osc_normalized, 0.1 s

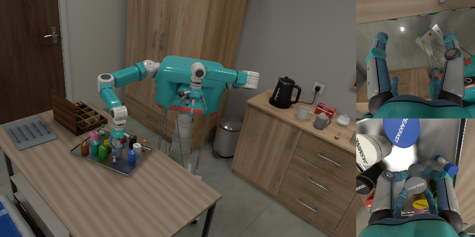R 539 -329 70, 0 1 -100, 23 -97 -1, 38, tips 0 -25 123, 24 0 123, 0 27 123, -27 0 123. L 418 31 308, 0 0 -100, 0 -100 0, 126, tips 0 73 123, 73 0 123, 0 -73 123, -73 0 123. Base. Camera 1819 7 1071, -86 -3 -51, -10 99 12

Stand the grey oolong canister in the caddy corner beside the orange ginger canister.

[0.002, 0.000, 0.104, 0.000, 0.000, 0.000, 0.64, 0.000, 0.000, 0.000, 0.000, 0.000, 0.000, 0.000, 0.000, 0.000, 0.000, 0.000, 0.000, 0.000, 0.000, 0.000, 0.000, 0.000, 0.000, -1.00, 0.000, 0.000, 0.000, 0.000, 0.000, 0.000, 0.000, 0.000, 0.000, 0.000, 0.000, 0.000, 0.000, 0.000, 0.000]
